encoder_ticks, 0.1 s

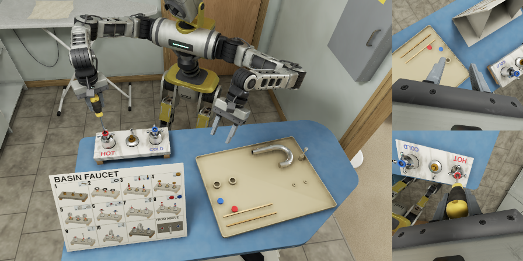R joints 112 23 -98 62 -72 100 -15, 542 -153 291, 0 0 -100, 82 -58 0, 31. L joints 106 67 -82 102 -90 84 22, 498 319 296, 46 -11 -88, -24 -97 0, 50. Torso joints 432. Base. Camera 1108 427 1040, -61 -20 -76, -36 93 5
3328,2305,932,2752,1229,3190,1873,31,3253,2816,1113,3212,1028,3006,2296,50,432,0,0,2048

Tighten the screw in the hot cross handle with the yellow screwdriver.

3313,2304,961,2746,1208,3204,1569,22,3253,2816,1114,3212,1028,3005,2296,50,432,0,0,2048
